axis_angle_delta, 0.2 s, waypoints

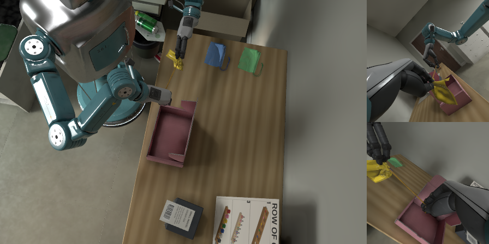R 509 -72 1036, -9 15 -98, 86 51 0, 0, tips 15 47 123, 22 51 126, 5 46 124. L 442 110 1047, 29 -50 -82, -42 70 -57, 0, tips 17 -45 122, 23 -57 126, 4 -52 124. Base. Camera 751 -344 1919, -14 28 -95, 76 64 8

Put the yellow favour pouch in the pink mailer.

right position: 0.0 -0.1 0.0; rotation: 0.65 0.34 -0.68 0.2; thumb: 0.5 3.1 -1.8; index: -0.3 -2.4 -1.3; middle: 0.0 -1.0 -0.6
left position: -0.4 1.2 0.0; rotation: 0.84 0.34 0.43 0.2; thumb: 0.3 -2.6 -1.4; index: -0.4 2.4 -1.2; middle: 0.0 0.9 -0.5
base: 0.0 0.0 0.0
